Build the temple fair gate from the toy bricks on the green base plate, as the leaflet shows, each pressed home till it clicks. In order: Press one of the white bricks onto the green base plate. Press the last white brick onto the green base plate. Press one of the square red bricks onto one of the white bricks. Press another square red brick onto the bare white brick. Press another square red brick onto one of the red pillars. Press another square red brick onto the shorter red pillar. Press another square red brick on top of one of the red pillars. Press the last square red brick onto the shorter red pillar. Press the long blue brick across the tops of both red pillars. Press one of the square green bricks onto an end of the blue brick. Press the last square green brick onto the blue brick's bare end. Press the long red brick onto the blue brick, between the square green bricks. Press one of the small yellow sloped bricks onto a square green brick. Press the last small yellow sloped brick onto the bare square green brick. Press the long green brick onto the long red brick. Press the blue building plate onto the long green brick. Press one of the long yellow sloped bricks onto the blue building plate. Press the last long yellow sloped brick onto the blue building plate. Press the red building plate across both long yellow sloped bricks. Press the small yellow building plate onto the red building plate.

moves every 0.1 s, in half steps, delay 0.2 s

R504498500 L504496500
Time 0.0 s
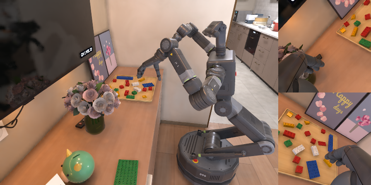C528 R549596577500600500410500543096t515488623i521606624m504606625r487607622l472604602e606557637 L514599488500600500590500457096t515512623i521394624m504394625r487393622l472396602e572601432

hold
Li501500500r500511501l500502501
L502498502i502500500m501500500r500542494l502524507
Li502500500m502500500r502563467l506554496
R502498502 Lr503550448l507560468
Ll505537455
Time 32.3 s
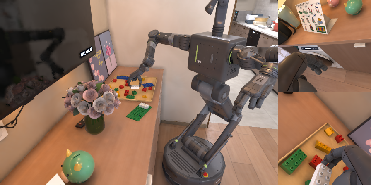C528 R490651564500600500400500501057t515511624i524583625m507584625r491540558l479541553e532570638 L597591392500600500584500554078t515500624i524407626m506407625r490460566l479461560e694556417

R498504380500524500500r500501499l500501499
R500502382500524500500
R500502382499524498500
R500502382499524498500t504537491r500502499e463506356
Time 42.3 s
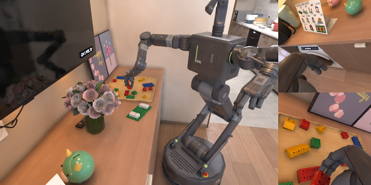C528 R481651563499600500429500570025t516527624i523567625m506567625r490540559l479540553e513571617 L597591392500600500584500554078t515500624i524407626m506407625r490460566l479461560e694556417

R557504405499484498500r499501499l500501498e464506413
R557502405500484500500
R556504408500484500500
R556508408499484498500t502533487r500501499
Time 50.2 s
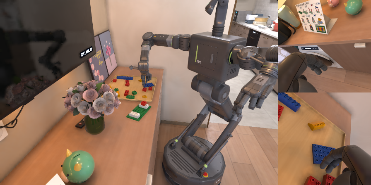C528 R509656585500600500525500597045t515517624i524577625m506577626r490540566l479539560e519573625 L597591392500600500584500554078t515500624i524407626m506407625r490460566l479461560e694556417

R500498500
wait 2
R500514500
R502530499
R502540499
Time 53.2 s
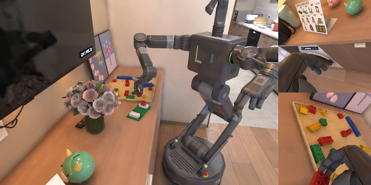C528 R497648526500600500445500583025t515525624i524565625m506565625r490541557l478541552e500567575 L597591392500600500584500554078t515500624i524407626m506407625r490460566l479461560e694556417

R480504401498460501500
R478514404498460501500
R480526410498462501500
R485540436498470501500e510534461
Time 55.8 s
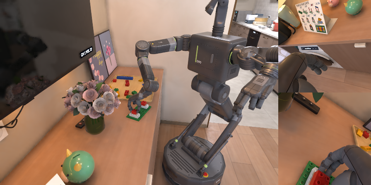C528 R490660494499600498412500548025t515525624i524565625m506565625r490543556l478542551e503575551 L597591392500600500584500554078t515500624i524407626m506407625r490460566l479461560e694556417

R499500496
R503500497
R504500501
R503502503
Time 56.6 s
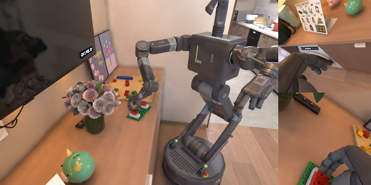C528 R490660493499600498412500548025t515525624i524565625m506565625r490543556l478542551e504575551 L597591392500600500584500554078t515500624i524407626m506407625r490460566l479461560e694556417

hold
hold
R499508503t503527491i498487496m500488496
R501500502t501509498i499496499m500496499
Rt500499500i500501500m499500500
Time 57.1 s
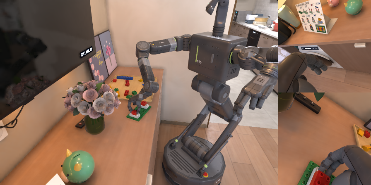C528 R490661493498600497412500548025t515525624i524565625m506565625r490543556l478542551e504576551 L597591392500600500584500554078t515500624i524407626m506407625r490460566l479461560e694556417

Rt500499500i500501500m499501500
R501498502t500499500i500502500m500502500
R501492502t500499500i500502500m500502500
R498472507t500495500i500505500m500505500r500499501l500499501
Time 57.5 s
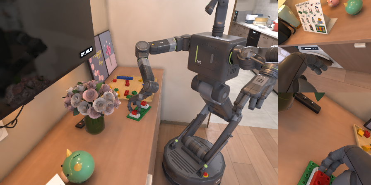C528 R490661493499600498412500548030t515522624i524567625m506567625r490543556l478542551e504576551 L597591392500600500584500554078t515500624i524407626m506407625r490460566l479461560e694556417

R496452520t500493500i500508500m500508500r500499502l500500503
R491444549500498500500t500495500m500507500r500498506l500499503
R485452581500494500500r500499504l501498506
R482470603500494500500r500497504l501499503
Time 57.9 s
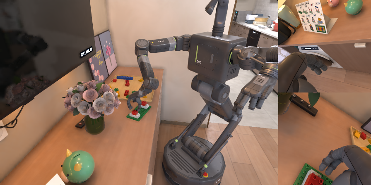C528 R490655496499600498412500548042t515517624i524574625m506574625r490542558l478542553e503573553 L597591392500600500584500554078t515500624i524407626m506407625r490460566l479461560e694556417

R481486612500494500500i499501500r500498503l500500503
R482496611502494499500t500501500r500499503l500500502
R482498611502494499500
R482498611502494499500
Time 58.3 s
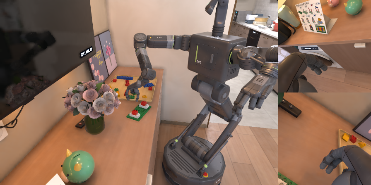C528 R486650516499600498410500544045t515516624i524577625m506576625r490539563l478540557e500566573 L597591392500600500584500554078t515500624i524407626m506407625r490460566l479461560e694556417

R482498611500494500500r500501501
R481498614500494500500r500501501l501499501e539506622
R481496612500494500500r500501501e549510623
R481498612502494499500e561520619
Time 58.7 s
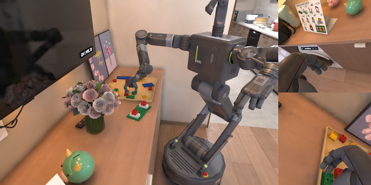C528 R483650539499600498408500540045t515517624i523577625m506576625r490540565l478540559e504565596 L597591392500600500584500554078t515500624i524407626m506407625r490460566l479461560e694556417

R481498612502494499500r500500501e570518614
R481498614502494499500e580518608
R482498611500494500500e585516598
R481494612500496500500
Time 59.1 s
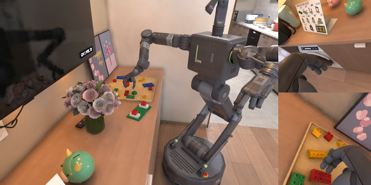C528 R479649561500600499406500535045t515517624i523577625m506576625r490540566l479539560e515567621 L597591392500600500584500554078t515500624i524407626m506407625r490460566l479461560e694555417

R482498609500494500500
R480498610500494500500
R480500610502494499500
R481506608502494499500e577512540
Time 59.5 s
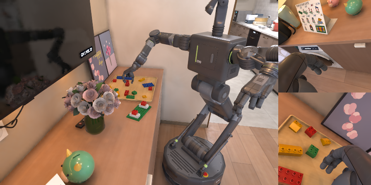C528 R476649584500600499405500531045t515517624i523577625m506576625r490540566l479539560e533570639 L597591392500600500584500554078t515500624i524407626m506407625r490460566l479461560e694556417

R483516601e565512531
R487530574500496500500
R491538543
R496530518
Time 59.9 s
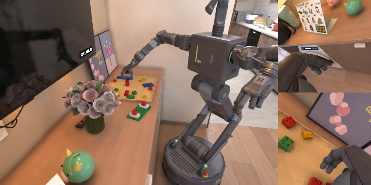C528 R473651606500600500404500528045t515517624i523577625m506576625r490540566l479539560e549573648 L597590393500600500584500554078t515500624i524407626m506407625r490460566l479461560e694556417

hold
hold
hold
hold
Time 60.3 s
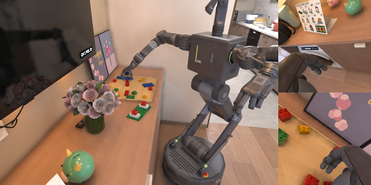C528 R472656610500600500404500527045t515517624i523577625m506576625r490540566l479539560e550573648 L597591392500600500584500554078t515500624i524407626m506407625r490460566l479461560e694556417

hold
R497500497
R496500493
R496500493
hold
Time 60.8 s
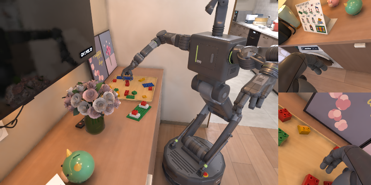C528 R472656610500600500404500527045t515517624i523577625m506576625r490540566l479539560e550573648 L597591393500600500584500554078t515500624i524407626m506407625r490460566l479461560e694556417

hold
R500502500
R499514498500498500500
R499528498
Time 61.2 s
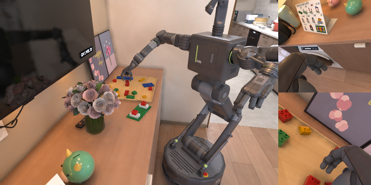C528 R471656609500600500404500527045t515517624i523577625m506576625r490540566l479539560e549572648 L597591392500600500584500554078t515500624i524407626m506407625r490460566l479461560e694556417

R499536498500498500500
R499536498500498500500t500503500i500498500m500497500e474492492
R499532498t500505500i500495500m500495500e477492489
R499524498m500495500e482496491
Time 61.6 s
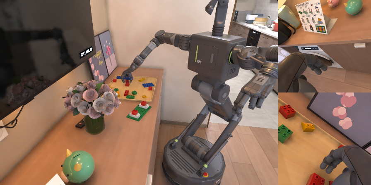C528 R472662609500600500403500526044t515517624i523577625m506576625r490540566l479539560e547572647 L597591392500600500584500554078t515500624i524407626m506407625r490460566l479461560e694556417

R499510498t500504500i500496500m500495500e492500496
R500504500t500504500i500496500m500495500e497500499
Rt500504500i500496500m500495500e496500499
R497494499t500504500i500496500m500495500
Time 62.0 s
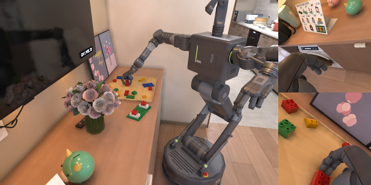C528 R472666609500600500403500525033t515522624i523571625m506570625r490540566l479539560e543571645 L597591392500600500584500554078t515500624i524407626m506407625r490460566l479461560e694556417

R499472496t499499500i500496500m501500500
R503446491t499501500i501500500m500499499
R511426469500502500500t501515496i500495498m500493497r500500499l500500499
R521422444500506500500t503528491i499490497m499487495r500500497l500500497
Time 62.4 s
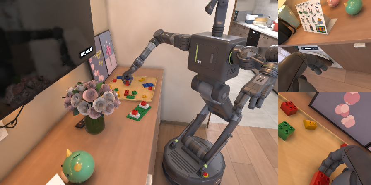C528 R472662609500600500403500526030t515522625i524567625m506568626r490540566l479539560e544571646 L597591392500600500584500554078t515500624i524407626m506407625r490460566l479461560e694556417

R529442416500508500500t504536486i498483495m499482493
R536468399502508499500t504534487r500500497l501500497
R538488392502508499500r500500497l501501497
R539492390500508500500r500500497
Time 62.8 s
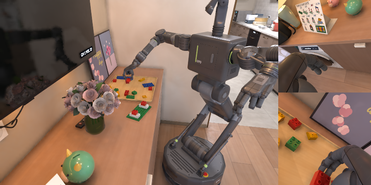C528 R477649596499600499404500530025t515526624i524567625m506567625r490540563l479539557e547570647 L597590393500600500584500554078t515500624i524407626m506407625r490460566l479461560e694556417

R542494391499508498500r500500497l500500498
R542494391499508498500r500500497l500500498
R542494391499508498500
R539494390500508500500e410504401
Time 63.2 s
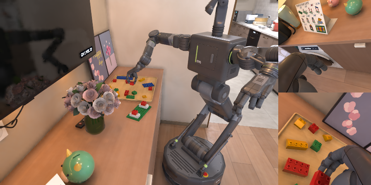C528 R485648574500600500406500535025t515526624i524567625m506566625r490540560l479540554e532571638 L597591392500600500584500554078t515500624i524407626m506407625r490460566l479461560e694556417

R540496392502508499500r500501498l500501499e412498388
R540496392502508499500e420498375
R540500392499508498500e434504372
R540502392499508498500i497483494r499501499l500501499e447514374
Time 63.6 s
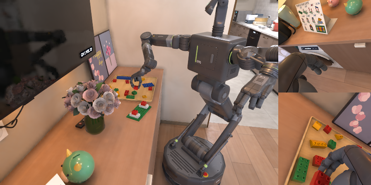C528 R493647552499600500409499540025t515526624i524567625m506566625r491540557l479540552e514572619 L597591392500600500584500554078t515500624i524407626m506407625r490460566l479461560e694556417

R540508394500508500500e460524368
R538514401500508500500
R531526422r500502499
R521534449499504498500
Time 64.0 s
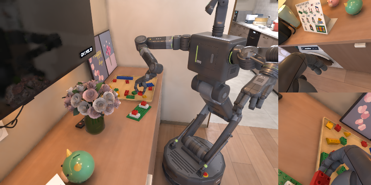C528 R502648530499600500411499546025t516526624i523567625m506566625r490541556l478542551e503574593 L597591392500600500584500554078t515500624i524407626m506407625r490460566l479461560e694556417

R509524476
hold
hold
hold
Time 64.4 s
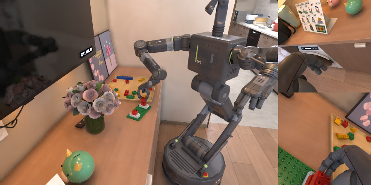C528 R506653521500600500412500548025t516526624i523567625m506566625r490543556l478542551e501580577 L597591392500600500584500554078t515500624i524407626m506407625r490460566l479461560e694556417

hold
hold
R499500503
R499500504
hold
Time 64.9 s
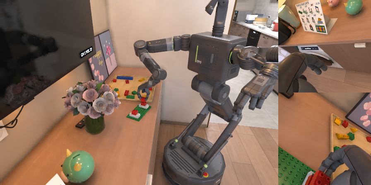C528 R506653521500600500412500548025t516526624i523567625m506566625r490543556l478542551e501580577 L597591392500600500584500554078t515500624i524407626m506407625r490460566l479461560e694556417

R499498504
hold
hold
hold
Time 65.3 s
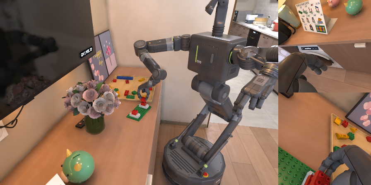C528 R506653521500600500412500548025t516526624i523567625m506566625r490543556l478542551e501580578 L597591392500600500584500554078t515500624i524407626m506407625r490460566l479461560e694556417

R500506500498496501500
R502514499499494503500
R501514502
R501510502500498500500
hold
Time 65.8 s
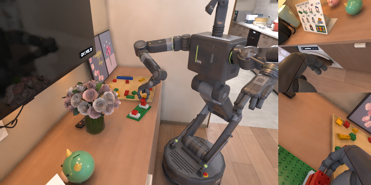C528 R506655521499600500411499546025t516526624i523567625m506566625r490543556l478542551e501580578 L597591392500600500584500554078t515500624i524407626m506407625r490460566l479461560e694556417

R499502504
R497500505
R495500504
R496500499
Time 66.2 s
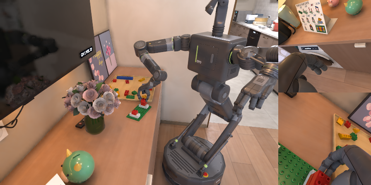C528 R506655521499600499411500545025t516526624i523566625m506566625r490543556l478542551e501581578 L597591392500600500584500554078t515500624i524407626m506407625r490460566l479461560e694556417

R499500496
hold
R503500501
R501502504
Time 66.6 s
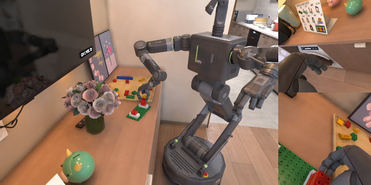C528 R506655521499600499411500545025t516526624i523567625m506566625r490543556l478542551e501581578 L597591392500600500584500554078t515500624i524407626m506407625r490460566l479461560e694556417

R501506504
R499514503
R499522503
R499522504
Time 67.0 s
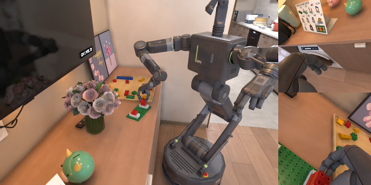C528 R506656521499600499411499545025t516526624i523566625m506566625r490543556l478542551e501581578 L597591392500600500584500554078t515500624i524407626m506407625r490460566l479461560e694556417

hold
Ri498485495
hold
hold
R499508503t501518495i499492498m500491497
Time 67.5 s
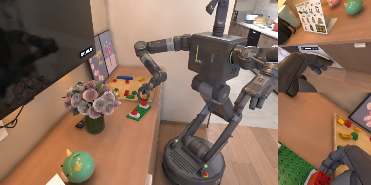C528 R506657521499600499411499545025t516526624i523566625m506566625r490543556l478542551e502582578 L597591392500600500584500554078t515500624i524407626m506407625r490460566l479461560e694556417

R498502501t500499500i500499500m500499500
R498502501i500501500m500501500
Rt500499500i500502500m500501500
R500498500t500499500i500502500m500502500
R501490502t500498500i500503500m500503500
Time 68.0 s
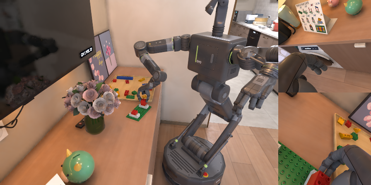C528 R506657521499600499411500545029t516523624i523568625m506567625r490543556l478542551e501581578 L597591392500600500584500554078t515500624i524407626m506407625r490460566l479461560e694556417

R500470506500502500500t500492500i500508500m500509500r500499504l500499503
R501454516500506500500t500493500r500499503e495462510
R506448536500520500500t500496500r500498506l501498506e494444515
R513454557500532500500r500499504e496438520
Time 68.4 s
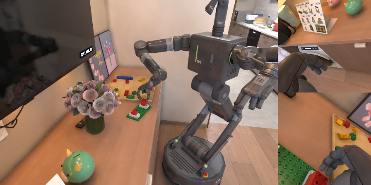C528 R506653522499600500411500546040t516518624i523574625m506574625r490542558l478541553e501580578 L597591392500600500584500554078t515500624i524407626m506407625r490460566l479461560e694556417

R516468573500538500500r500500504l500500503e500446532
R517482581500540500500r500500503l500500502e504466543
R518492585502540499500l500500502e507486552
R518498585501540497500r500500502
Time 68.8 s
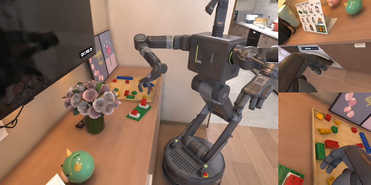C528 R509645533499600499423500564046t515516624i523577625m506577625r490541563l478540557e501569582 L597591392500600500584500554078t515500624i524407626m506407625r490460566l479461560e694556417

R517502583499540498500r500500502
R517504583500540500500r500499501
R517506583502540499500
R519506582502540499500
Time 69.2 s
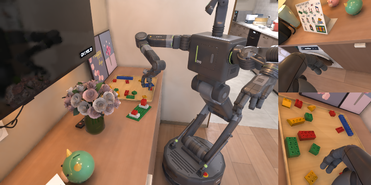C528 R512645550499600499444500583046t515516624i523577625m506577625r490541566l478539559e503568594 L597591392500600500584500554078t515500624i524407626m506407625r490460566l479461560e694556417

R519508582502540499500
R517508583500538500500
R517508583499540498500
R517510581499540498500
